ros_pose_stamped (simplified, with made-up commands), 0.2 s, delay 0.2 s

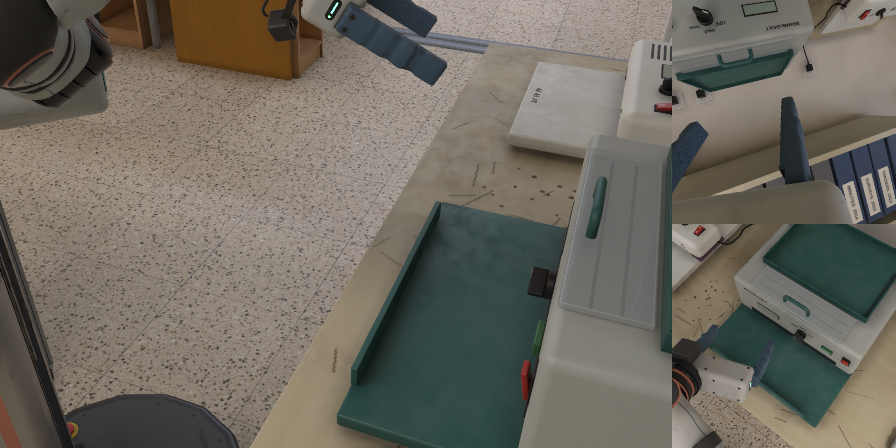R 404 -322 329, 78 -35 -52, 42 91 2, 96. Camera 64 -904 569, 32 75 -58, 92 -39 0
pose: {position: {x: 0.4043, y: -0.3220, z: 0.3290}, orientation: {x: 0.194, y: 0.849, z: -0.099, w: 0.481}}
gripper: {position: 0.0960}

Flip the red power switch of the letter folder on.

pose: {position: {x: 0.4060, y: -0.3333, z: 0.3337}, orientation: {x: 0.262, y: 0.834, z: -0.072, w: 0.480}}
gripper: {position: 0.0560}
